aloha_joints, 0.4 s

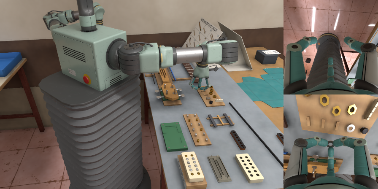R joints 94 49 -113 96 -114 83 0, 508 -303 48, 1 -1 -100, -91 -40 0, 16, tips 0 -16 132, 14 8 132, -14 8 132. L joints 87 74 -76 122 -127 123 -4, 380 371 188, 0 -1 -100, 98 -18 0, 80, tips 0 48 147, 42 -24 146, -41 -24 146. Torso joints 370. Base. Camera -516 -736 709, 64 54 -55, 64 -77 -2
[1.526, 1.285, -1.331, 2.129, -2.225, 2.153, -0.077, 0.56, 0.000, 0.048, 0.147, 0.042, -0.024, 0.146, -0.041, -0.024, 0.146, 1.639, 0.849, -1.965, 1.684, -1.995, 1.452, -0.005, 0.11, 0.000, -0.016, 0.132, 0.014, 0.008, 0.132, -0.014, 0.008, 0.132, 0.370, 0.000, 0.000, 0.000]

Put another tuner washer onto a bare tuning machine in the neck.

[1.521, 1.285, -1.332, 2.128, -2.225, 2.146, -0.074, 0.56, 0.000, 0.048, 0.147, 0.042, -0.024, 0.146, -0.042, -0.024, 0.146, 1.693, 0.720, -1.942, 2.033, -2.061, 1.508, 0.226, 0.09, 0.000, -0.014, 0.131, 0.013, 0.007, 0.131, -0.013, 0.006, 0.131, 0.372, 0.000, 0.000, 0.000]
